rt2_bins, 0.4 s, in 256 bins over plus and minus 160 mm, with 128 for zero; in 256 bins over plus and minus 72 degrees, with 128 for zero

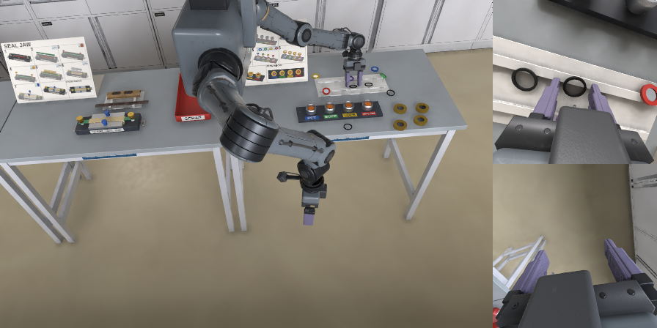R 322 -382 234, 0 0 -100, 0 -100 0, 94. L 523 504 26, 7 -36 -93, -96 -27 4, 50. Base. Camera 283 -1056 1265, -14 62 -77, 99 14 -6

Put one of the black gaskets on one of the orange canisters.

0 128 128 128 128 128 128 0 128 127 127 128 128 128 163 128 128 128
